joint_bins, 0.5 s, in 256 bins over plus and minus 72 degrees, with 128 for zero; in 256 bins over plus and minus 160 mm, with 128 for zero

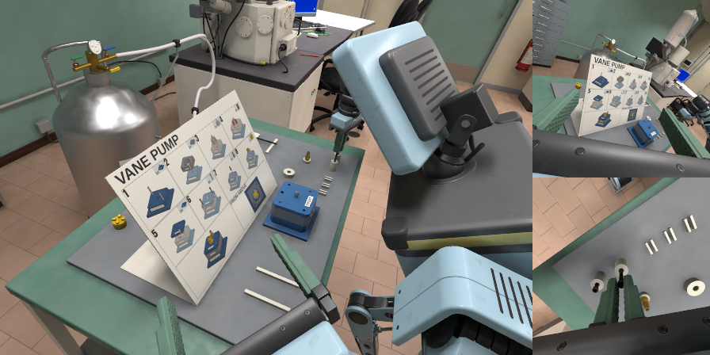R joints 129 64 -65 133 -68 109 -88, 364 -275 99, 0 0 -100, 34 94 0, 9. L joints 46 69 53 115 -60 78 10, 389 416 331, 71 -68 -16, -62 -72 32, 110. Torso joints 284. Base. Camera 312 562 588, 25 -74 -62, -92 -38 9

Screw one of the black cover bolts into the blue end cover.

152 104 109 113 136 122 98 0 127 128 128 128 128 128 128 255 128 128 128 128
